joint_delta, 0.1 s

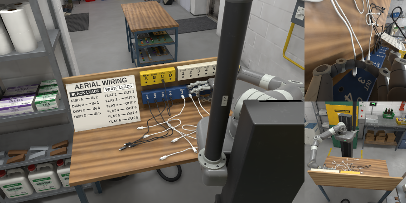R joints 51 106 82 76 -72 80 -114, 649 100 81, -12 79 -60, -13 58 80, 0, tips 0 -12 159, 30 95 176, 0 8 161, -30 95 176. Torso joints 882. Base. Camera -558 301 944, 80 6 -59, 5 -100 -4

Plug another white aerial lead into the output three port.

R500497504492509488500500t500514490i500500500m500478484r500501499
